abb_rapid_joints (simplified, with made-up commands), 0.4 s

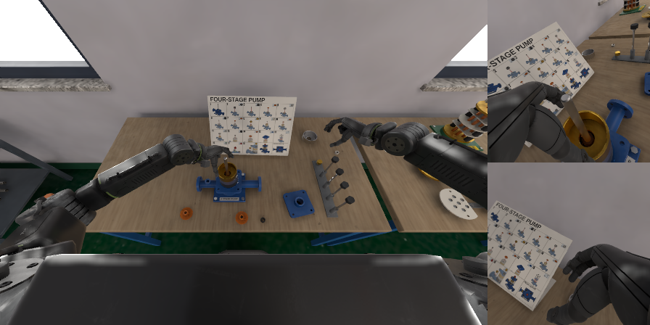R joints 25 80 -40 111 73 -25 29, 517 -311 1101, 20 39 -90, 96 9 26, 47, tips 13 5 105, 20 66 105, 5 62 105, -8 34 55, -18 33 50. L joints 36 46 -57 114 53 -52 33, 453 76 1006, -17 -30 -94, -87 50 0, 81, tips 13 8 104, 21 -88 104, 5 -88 105, -8 -34 48, -18 -35 43. Torso joints 882. Base. Head 0 57. Camera 123 -1 1538, 54 0 -84, 0 -100 0
T_ROB_R: MoveAbsJ [25.4,79.5,-39.7,111.0,73.2,-24.6,28.8], v10, fine, tool0;
T_ROB_R: g_MoveTo 47.0;
T_ROB_R: Set_thumb [12.6,4.8,104.7];
T_ROB_R: Set_index [20.0,66.2,105.3];
T_ROB_R: Set_middle [5.1,62.5,105.3];
T_ROB_R: Set_ring [-8.3,34.0,55.3];
T_ROB_R: Set_little [-18.1,33.1,50.2];
T_ROB_L: MoveAbsJ [35.7,46.1,-56.8,113.6,53.2,-52.3,32.5], v10, fine, tool0;
T_ROB_L: g_MoveTo 80.6;
T_ROB_L: Set_thumb [12.6,8.1,103.8];
T_ROB_L: Set_index [20.7,-88.4,104.3];
T_ROB_L: Set_middle [5.2,-87.5,105.5];
T_ROB_L: Set_ring [-8.1,-34.4,47.9];
T_ROB_L: Set_little [-18.3,-34.8,43.2];
Set_torso [881.9];
Set_base [0.0,0.0,0.0];
Set_head [0.0,57.2];

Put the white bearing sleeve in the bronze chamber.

T_ROB_R: MoveAbsJ [24.5,74.7,-43.3,103.2,73.9,-25.9,17.7], v200, fine, tool0;
T_ROB_R: g_MoveTo 35.4;
T_ROB_R: Set_thumb [12.6,13.6,104.5];
T_ROB_R: Set_index [20.0,58.6,104.9];
T_ROB_R: Set_middle [5.1,59.1,105.3];
T_ROB_R: Set_ring [-8.3,34.0,55.4];
T_ROB_R: Set_little [-18.0,33.1,50.3];
T_ROB_L: MoveAbsJ [37.7,58.9,-49.3,120.5,60.7,-48.8,36.5], v300, fine, tool0;
T_ROB_L: Set_thumb [12.7,10.2,103.2];
T_ROB_L: Set_index [19.7,-89.4,104.5];
T_ROB_L: Set_middle [5.2,-89.3,105.4];
T_ROB_L: Set_ring [-8.0,-33.9,54.0];
T_ROB_L: Set_little [-17.4,-33.1,49.2];
Set_torso [881.0];
Set_base [-0.2,0.1,0.0];
